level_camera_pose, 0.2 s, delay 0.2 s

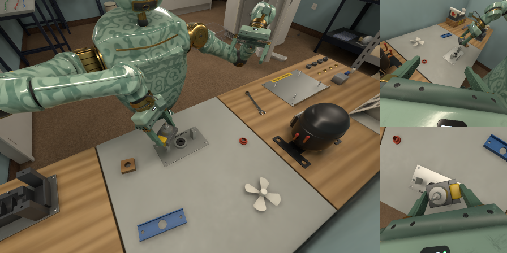R -84 454 356, 39 91 -16, -39 1 -92, 76. L 208 323 622, -41 43 -81, -89 1 45, 110. Base. Camera 577, 0 76 65, 100 0 0
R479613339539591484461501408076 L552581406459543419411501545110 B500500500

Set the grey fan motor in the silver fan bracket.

R482613341543590497490501400065 L552586399464549421409499541098
